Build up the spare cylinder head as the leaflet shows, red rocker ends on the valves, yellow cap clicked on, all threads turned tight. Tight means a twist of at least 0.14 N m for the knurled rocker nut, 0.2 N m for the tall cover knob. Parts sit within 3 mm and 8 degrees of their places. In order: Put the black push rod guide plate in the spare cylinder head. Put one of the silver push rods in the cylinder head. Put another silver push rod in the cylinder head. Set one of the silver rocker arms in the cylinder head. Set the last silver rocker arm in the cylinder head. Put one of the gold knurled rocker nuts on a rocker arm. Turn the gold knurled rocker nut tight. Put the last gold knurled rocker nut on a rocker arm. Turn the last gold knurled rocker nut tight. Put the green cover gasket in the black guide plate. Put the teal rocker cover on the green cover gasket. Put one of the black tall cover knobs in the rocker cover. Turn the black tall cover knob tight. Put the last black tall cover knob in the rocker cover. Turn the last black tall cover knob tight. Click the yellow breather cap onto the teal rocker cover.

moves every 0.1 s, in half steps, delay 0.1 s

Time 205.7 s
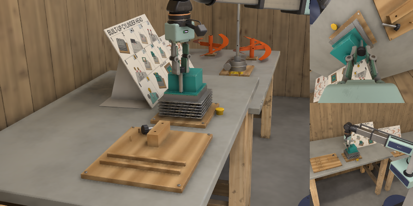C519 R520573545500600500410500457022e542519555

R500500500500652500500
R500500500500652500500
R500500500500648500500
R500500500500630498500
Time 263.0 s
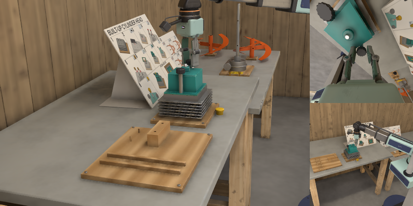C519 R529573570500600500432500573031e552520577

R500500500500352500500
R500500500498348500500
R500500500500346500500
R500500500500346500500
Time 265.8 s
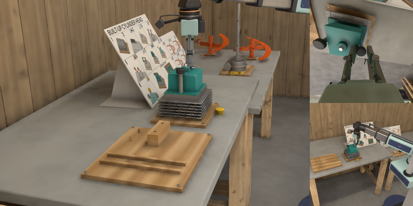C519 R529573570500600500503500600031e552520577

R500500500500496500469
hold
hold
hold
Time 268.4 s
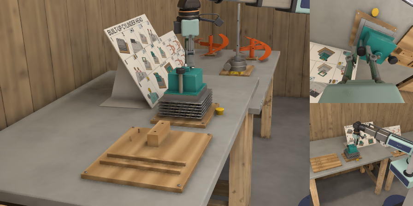C519 R528574570500600500483500401022e552520577

R504500500500656500500
R504500500500656498500
R502498500500654498500
R502498500500654498500
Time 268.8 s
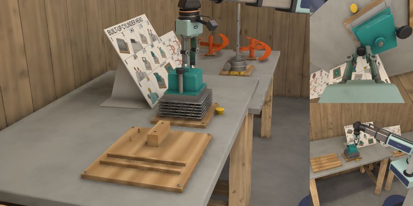C519 R529574570500600500416500446022e552520577

R502498498500654498500
R502498498500656500500
R502498498500656500500
R502498498500652500500
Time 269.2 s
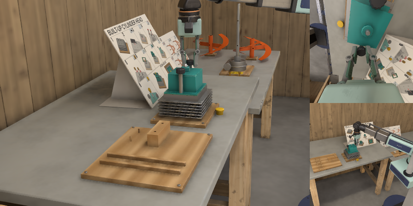C519 R529574570500600500403500526022e552520577

R502498498500632500500
R500498498500606500510
R500498498500568500509
hold
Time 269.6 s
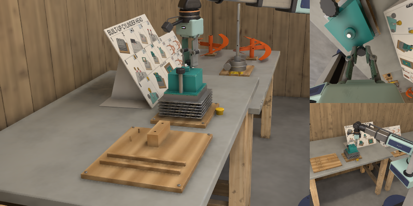C519 R529574570500600500442500582024e552520577

R500500500500516500500
R500500502500502500500
R500502502500486500500
R500502500500462500500
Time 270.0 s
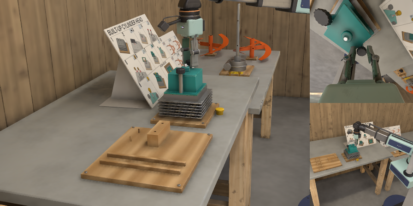C519 R529573570500600500451500587031e552520577

R500502500500426500500
R500502500500390500500
R500500500500364500500
R500500500500352500500
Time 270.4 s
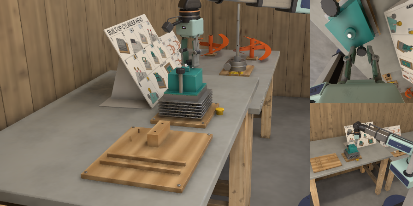C519 R529574570500600500420500560031e552520577

R500500500500348500500
R500500500500346498500
R500500500500344498500
R500500500500344500500
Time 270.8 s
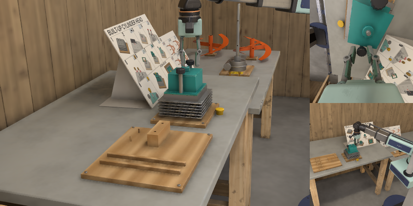C519 R529574570500600500401500483031e552520577

R500500500500344500500
R500500500500346500500
R500500500500346500500
R500500500500346500500
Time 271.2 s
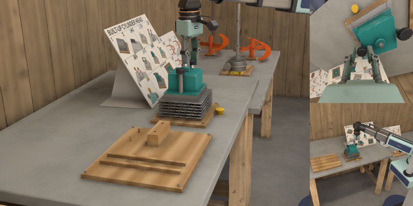C519 R529574570500600500446500416031e552520577

R500500500500344500500
R500500500500344500500
R500500500500344498500
R500500500500344498500
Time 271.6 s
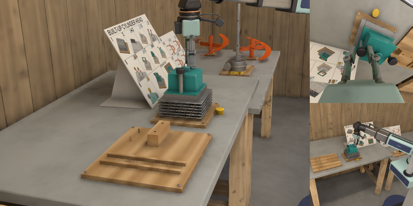C519 R529574570500600500516500401031e553520577

R500500500500344500500
R500500500500346500500
R500500500500346500500
R500500500500346500500
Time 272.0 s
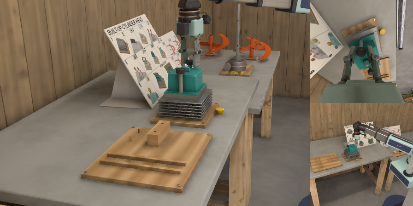C519 R529574570500600500589500455031e552520577

R500500500500344500500
R500500500500344500500
R500500500500344500500
R500500500500344500500
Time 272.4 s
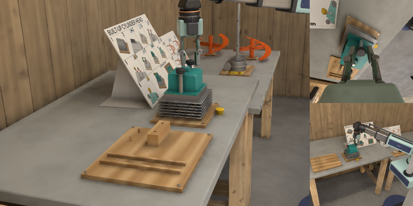C519 R529574570500600500597500526031e552520577

R500500500500346500500
R500500500500350500500
R500500500500368500500
R500500500500394500500
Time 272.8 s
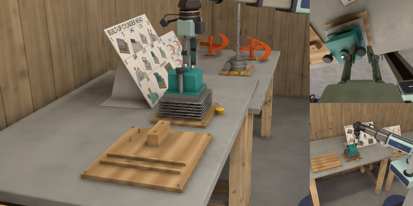C519 R529574570500600500538500593031e552520577

R500500500500432498500
R500500500500462498500
hold
R500500500500494500469
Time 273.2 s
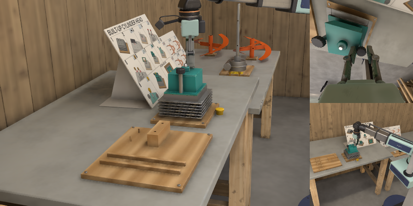C519 R529574570501600500501500600031e552520577

hold
hold
hold
hold
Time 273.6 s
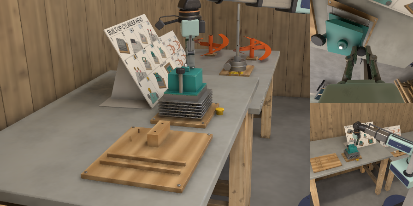C519 R529574570501600500499500600022e552520577

hold
R500500500500518500500
R500500500500538500500
R500500500500576500500
R500500500500610500500
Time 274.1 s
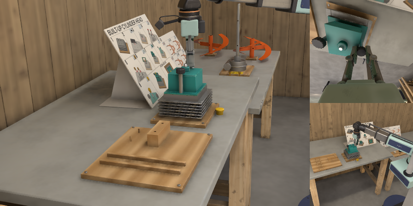C519 R529574570501600500516500599022e552520577

R500500500500636500500
R500500500500648500500
R500500500500654500500
R500500502502654500500
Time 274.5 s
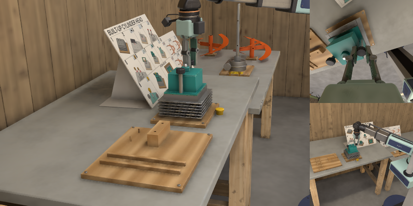C519 R529574569501600500579500561022e552520577

R500500502502656500500
R500500502502656500500
R502500502502656500500
R502498502502656500500
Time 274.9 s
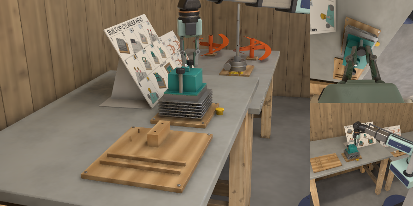C519 R529574569500600500598500482022e552520577

R502498502502654500500
R502498502502654500500
R502498502502654500500
R502498502502656500500
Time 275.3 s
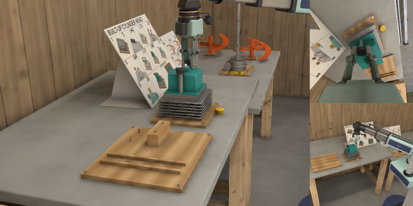C519 R528574570500600500554500416022e552520577

R504498502500656500500
R504498502500656498500
R504498500500656498500
R504498500500656498500
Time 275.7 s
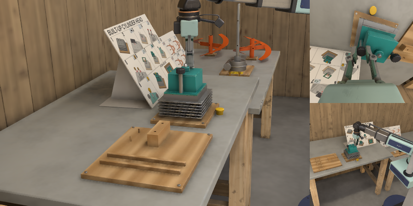C519 R528574570500600500483500401022e552520577

R504498500500656498500
R504498500500654498500
R504498500500654498500
R502498500500654498500
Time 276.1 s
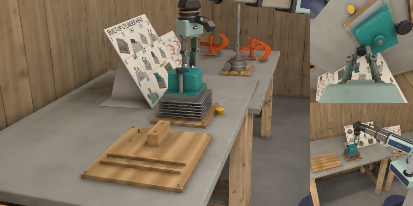C519 R529574570500600500411500455022e552520577

R502498498500656498500
R502498498500656498500
R502498498500656500500
R502498498500652500500
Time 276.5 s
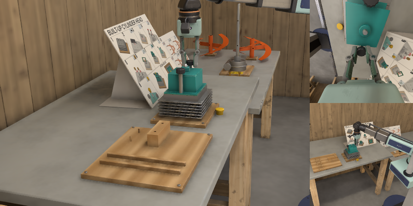C519 R529574570500600500407500536022e552521577

R502498498500632500500
R500498498500606498510
R500498498500568498509
hold
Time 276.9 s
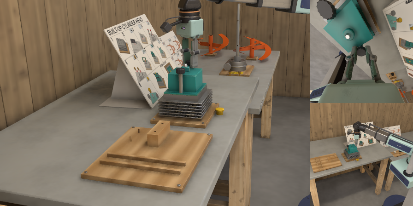C519 R529574570500600500445500584030e552520577

R500500500500516500500
R500500502500502500500
R500500502500486500500
R500502500500462500500
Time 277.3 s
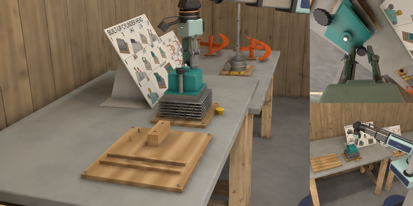C519 R529574570501600500449500586031e552520577

R500502500500424500500
R500502500500390500500
R500500500500364500500
R500500500500352500500
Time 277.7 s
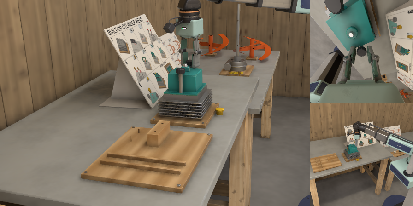C519 R529574570501600500415500552031e552521577

R500500500500348500500
R500500500498346500500
R500500500498346500500
R500500500500344500500
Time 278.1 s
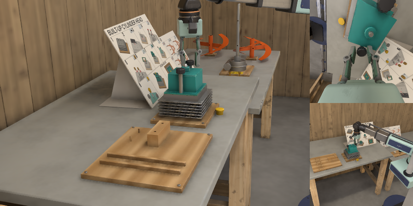C519 R529574570500600500401500483031e552521577

R500500500500344500500
R500500500500344500500
R500500500500346500500
R500500500500346500500
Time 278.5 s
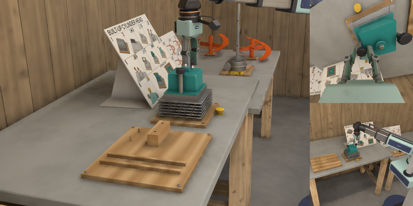C519 R529574570500600500455500411031e552521577

R500500500500346500500
R500500500500344500500
R500500500500344500500
R500500500500344500500
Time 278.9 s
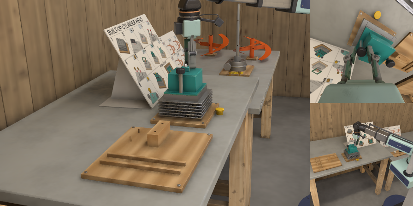C519 R529574570500600500536500407031e552521577

R500500500500344500500
R500500500500346500500
R500500500500346500500
R500500500500346500500
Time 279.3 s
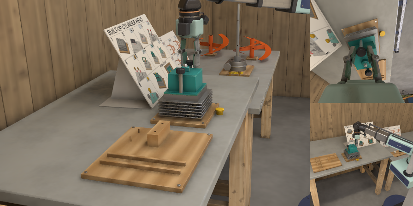C519 R529574570500600500593500464031e552521577

R500500500500344500500
R500500500500344500500
R500500500500344500500
R500500500500344500500
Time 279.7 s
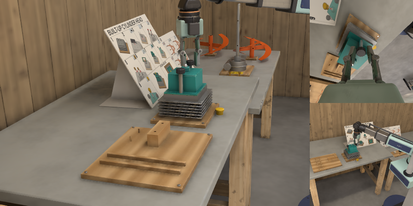C519 R529574570500600500589500545031e552521577

R500500500500344500500
R500500500500348500500
R500500500500368500500
R500500500500394500500
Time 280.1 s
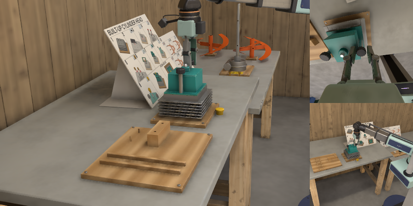C519 R529574570500600500529500596031e552521577

R500500500500432500500
hold
hold
R500500500500496500469
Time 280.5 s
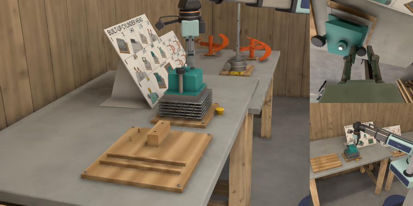C519 R529574570500600500501500600031e552521577

hold
hold
hold
hold
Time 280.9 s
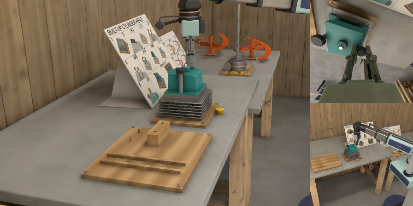C519 R529574570500600500500500600022e552521577

hold
R500500500500516500500
R500500500500536500500
R500500500500574500500
R500500500500606500500
R500500500500630500500
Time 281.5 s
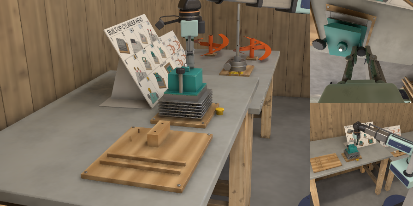C519 R529574570500600500523500597022e552521577

R500500500500640500500
R500500500500644500500
R500500500500646500500
R500498502500646500500
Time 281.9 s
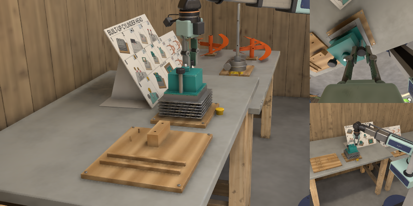C519 R529574570500600500577500564022e552521577

R500498502500646500500
R502498502500646500500
R502498502500648500500
R502498502500648500500
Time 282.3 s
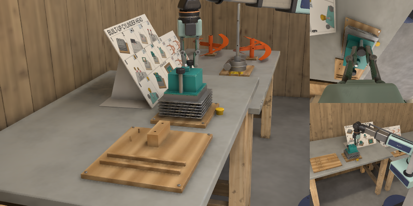C519 R529574569500600500598500482022e552521577

R502498502500648500500
R502498502500646500500
R502498502500646500500
R502498502500646498500
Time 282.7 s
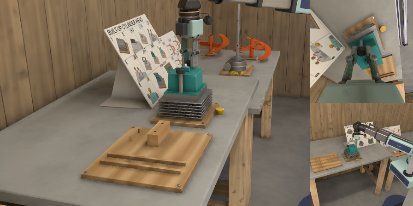C519 R528574570500600500556500417022e552521577

R502498502500648498500
R504498500500648498500
R504498500500648498500
R504498500500646500500
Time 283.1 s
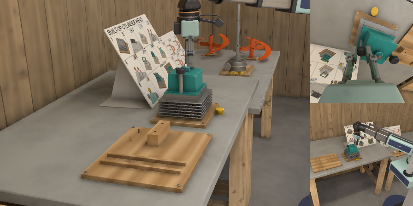C519 R528574570500600500480500402022e552521577

R504498500500646500500
R502498500500646500500
R502498500500648500500
R500498500500648500500
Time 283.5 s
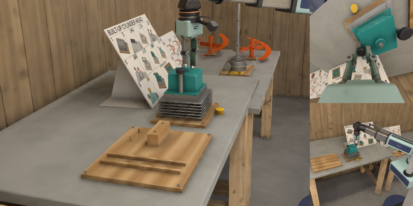C519 R529574570500600500417500444022e552521577

R500498500500646500500
R502498502500628500500
R502498502500602500500
R502498500500566500500
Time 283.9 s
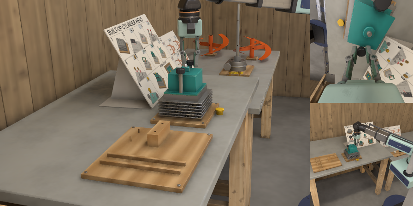C519 R529574570500600500401500514022e552521577

hold
hold
hold
R502498500500504498500
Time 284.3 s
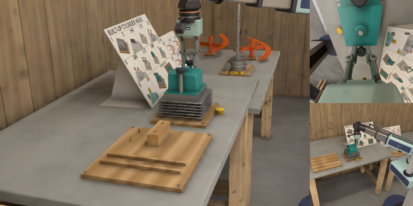C519 R529574570500600500406500534022e552521577

hold
hold
R502498500500502500511
hold
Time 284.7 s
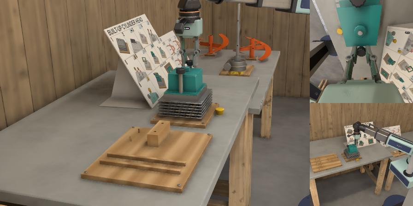C519 R529574570500600500406500535022e552521577

hold
hold
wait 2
R500494500
R500486500
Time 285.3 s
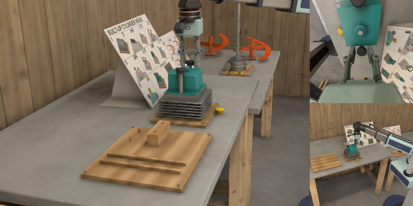C519 R529574570500600500407500536033e552520577

R500468500500498500500
R504454500500496500500
R514442495500488500500
R529440488500478500505
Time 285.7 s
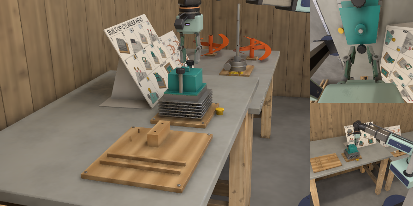C519 R529569570500600500406500535033e553515577

R552458478500460500500
R574484468500442500500
R593518461500426498500
R601548456500414498500
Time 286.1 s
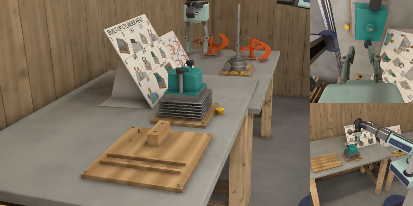C519 R537563566500600500401500513038e562512574

R595572459500404498500
R581584462500398500500
R556592468498394500500
R532598474498392500500
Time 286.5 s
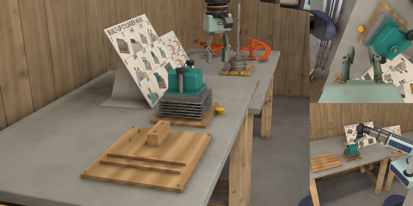C519 R552574560500600501407500463038e575522569

R509602481498392500500
R491602487500398500500
R483594493500412500500
R482584495500430500500
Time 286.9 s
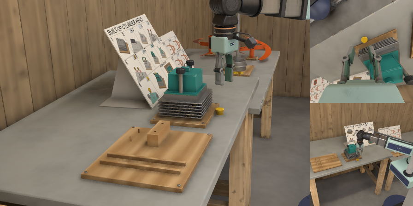C519 R553589557500600500442500419038e575535567

R486564499500452500500
R492544499500472500500
R496524500500486500500
R498512500
